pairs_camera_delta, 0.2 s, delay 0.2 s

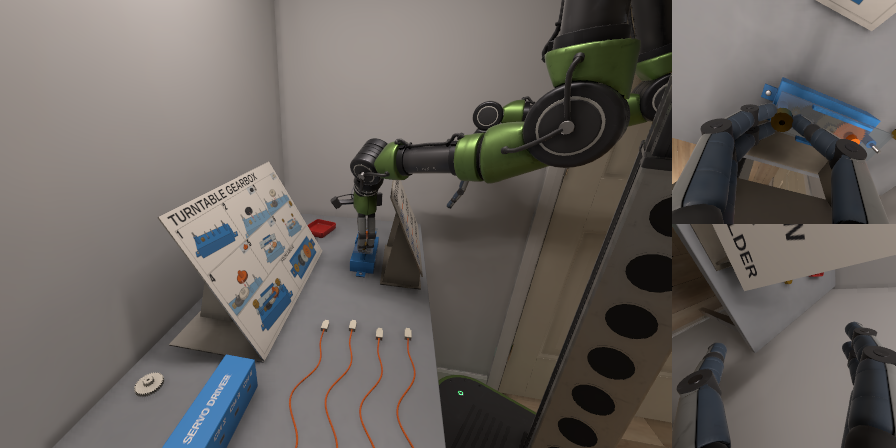R 309 -119 951, -64 52 56, -62 -78 1, 126, tips 0 -75 146, 12 74 147, -12 74 147. L 72 48 805, 0 92 38, -8 -38 92, 16, tips 0 17 145, 12 -16 146, -12 -16 146. Base. Camera 443, 1 -92 -39

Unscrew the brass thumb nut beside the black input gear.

R: position x=+0 y=+0 z=+0 thumb thumb_x=+0 thumb_y=+0 thumb_z=+0 | L: position x=-1 y=+0 z=-1 rotation rx=+0.6 ry=-13.6 rz=-5.2 grip=-15 thumb thumb_x=+0 thumb_y=-13 thumb_z=-5 index index_x=+0 index_y=+8 index_z=-3 middle middle_x=+0 middle_y=+8 middle_z=-3 | base forward=+0 left=+0 turn_left=+0.0
